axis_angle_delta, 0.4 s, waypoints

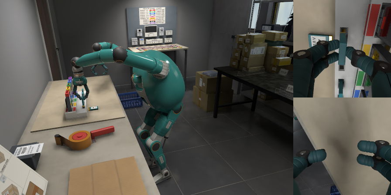R 362 -301 140, 1 0 -100, 89 -45 1, 44, tips 0 -32 129, 12 30 131, -12 30 130. L 588 79 116, 0 1 -100, 98 -20 0, 6, tips 0 12 145, 12 -11 146, -12 -11 146. Base. Camera 775 1434 637, -41 -83 -38, -89 45 -3

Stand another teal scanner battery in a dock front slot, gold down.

right position: 0.0 0.0 0.0; thumb: 0.0 0.0 0.0; index: 0.0 0.0 0.0; middle: 0.0 0.0 0.0
left position: 0.4 0.3 -0.7; rotation: 0.91 0.42 0.00 0.7; gripper: 0.0; thumb: 0.0 -1.5 -0.7; index: 0.0 1.4 -0.6; middle: 0.0 1.1 -0.5
base: 0.0 0.0 0.0
